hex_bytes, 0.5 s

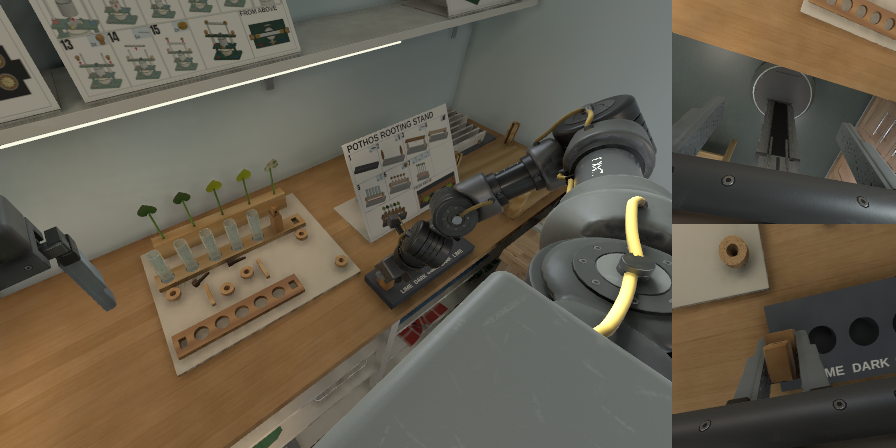R 124 654 464, -24 91 34, 81 0 59, 23. L -270 268 123, 0 100 0, 77 0 64, 110. Base. Head -40 46. Camera 1616, 0 72 69, 100 0 0

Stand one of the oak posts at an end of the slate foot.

7C77FB87B800800800E87800800800800800800000800800800800800
